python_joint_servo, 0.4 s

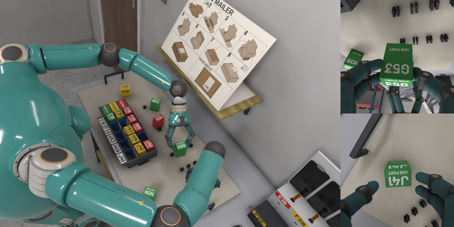R joints 79 78 -76 94 93 -76 -97, 483 -368 94, 0 0 -100, -65 76 0, 57, tips 0 -38 145, 12 36 147, -12 36 147. L joints 102 13 -88 51 -48 58 32, 487 -203 135, -20 -56 -80, 96 -26 -6, 40, tips 0 29 145, 12 -28 146, -12 -28 146. Torso joints 472. Base. Camera 92 -623 990, 40 52 -76, 85 -51 10
right.servo_j([1.376, 1.363, -1.326, 1.643, 1.631, -1.326, -1.694])
right.gripper.move(0.057)
right.move_thumb(0.000, -0.038, 0.145)
right.move_index(0.012, 0.036, 0.147)
right.move_middle(-0.012, 0.036, 0.147)
left.servo_j([1.786, 0.220, -1.529, 0.891, -0.839, 1.016, 0.553])
left.gripper.move(0.040)
left.move_thumb(0.000, 0.029, 0.145)
left.move_index(0.012, -0.028, 0.146)
left.move_middle(-0.012, -0.028, 0.146)
torso.move(0.472)
base.move(0.000, 0.000, 0.000)

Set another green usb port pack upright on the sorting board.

right.gripper.move(0.056)
left.servo_j([1.783, 0.213, -1.533, 0.885, -0.844, 1.016, 0.552])
left.gripper.move(0.025)
left.move_thumb(0.000, 0.016, 0.142)
left.move_index(0.012, -0.018, 0.144)
left.move_middle(-0.012, -0.018, 0.144)
